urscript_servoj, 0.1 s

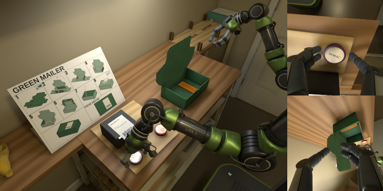R joints 18 7 127 21 -82 -144, 558 -239 228, 34 57 -74, -86 52 0, 27, tips 0 -23 145, 12 22 146, -12 21 146. L joints 24 5 102 -34 -86 -118, 473 460 28, 7 0 -100, 1 100 0, 72, tips 0 45 145, 12 -44 146, -12 -44 147. Torso joints 662. Base. Camera 191 731 720, 49 -55 -68, -74 -67 1
servoj([0.3142, 0.1178, 2.2152, 0.3653, -1.4260, -2.5124]) # right
rq_move(200) # right
set_thumb([0.000, -0.023, 0.145]) # right
set_index([0.012, 0.022, 0.146]) # right
set_middle([-0.012, 0.021, 0.146]) # right
servoj([0.4241, 0.0942, 1.7829, -0.5922, -1.4943, -2.0547]) # left
rq_move(109) # left
set_thumb([0.000, 0.045, 0.145]) # left
set_index([0.012, -0.044, 0.146]) # left
set_middle([-0.012, -0.044, 0.147]) # left
set_torso([0.662])
set_base([0.000, 0.000, 0.0000])

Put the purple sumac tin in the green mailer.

servoj([0.3146, 0.1179, 2.2146, 0.3662, -1.4255, -2.5125]) # right
servoj([0.4237, 0.0924, 1.7750, -0.5927, -1.4862, -2.0483]) # left
rq_move(108) # left
set_thumb([0.000, 0.046, 0.145]) # left
set_base([0.000, 0.000, 0.0001])
